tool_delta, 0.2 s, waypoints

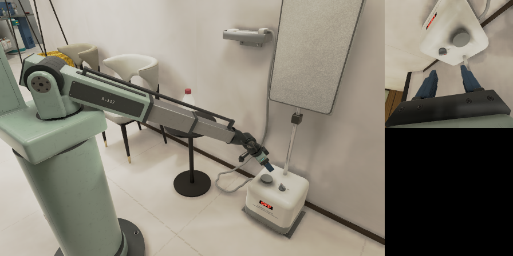R 380 802 993, 59 80 12, -19 0 98, 56. Camera 1231, -1 49 87, 100 3 0

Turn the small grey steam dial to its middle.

R504484551502500503500
